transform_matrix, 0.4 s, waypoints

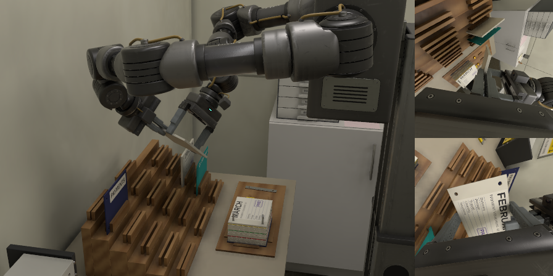R 462 0 273, 41 55 -73, 44 58 69, 104. L 519 8 301, -44 -58 -69, -41 -55 73, 5. Base. Camera 101 1290 830, 21 -90 -38, -98 -22 0
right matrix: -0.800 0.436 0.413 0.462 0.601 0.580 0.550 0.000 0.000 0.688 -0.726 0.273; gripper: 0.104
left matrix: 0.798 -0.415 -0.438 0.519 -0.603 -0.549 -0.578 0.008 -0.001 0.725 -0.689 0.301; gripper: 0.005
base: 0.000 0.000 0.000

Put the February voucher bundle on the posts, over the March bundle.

right matrix: -0.800 0.435 0.413 0.461 0.600 0.581 0.550 0.000 -0.001 0.688 -0.726 0.273; gripper: 0.096
left matrix: 0.797 -0.412 -0.441 0.519 -0.603 -0.544 -0.583 0.008 0.001 0.731 -0.682 0.302; gripper: 0.029
